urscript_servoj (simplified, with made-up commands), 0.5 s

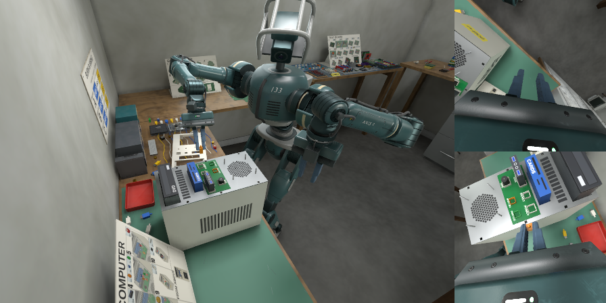R joints 108 25 -96 96 -81 55 13, 509 36 287, 31 51 -81, 86 -51 0, 11. L joints 127 71 -103 100 106 -110 38, 400 390 326, 0 0 -100, -14 99 0, 27. Torso joints 342. Base. Camera 892 563 759, -56 -57 -60, -72 69 2
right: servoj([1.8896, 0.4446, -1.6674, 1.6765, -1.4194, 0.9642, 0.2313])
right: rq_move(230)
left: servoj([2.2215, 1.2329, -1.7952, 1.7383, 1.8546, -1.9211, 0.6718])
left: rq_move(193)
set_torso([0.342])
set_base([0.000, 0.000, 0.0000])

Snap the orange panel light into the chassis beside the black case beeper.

right: servoj([1.8284, 0.1778, -1.6203, 1.3812, -1.3431, 0.9795, 0.0263])
right: rq_move(255)
left: servoj([2.2229, 1.2318, -1.7943, 1.7363, 1.8565, -1.9232, 0.6718])
set_torso([0.340])
set_base([0.000, 0.000, -0.0002])
